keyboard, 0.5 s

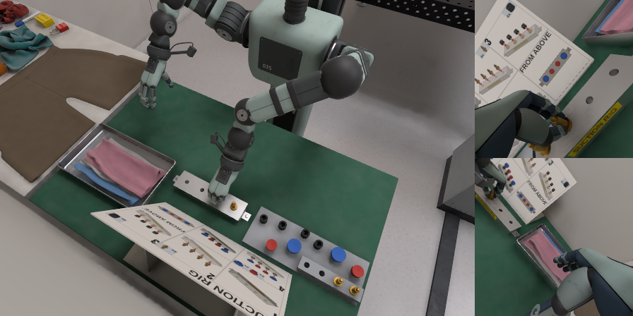R -237 626 608, 1 100 1, -50 1 -87, 81, tips 12 -11 103, 18 88 105, 4 90 105, -11 90 102. L -62 759 333, -5 99 -10, 49 11 86, 3, tips 11 -29 104, 20 -47 106, 5 -43 104, -8 -36 46. Base. Camera 802, -1 85 52, 100 1 0

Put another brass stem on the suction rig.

L> z5 thumb -3 8 1 index 2 -8 2 middle 0 -2 -1
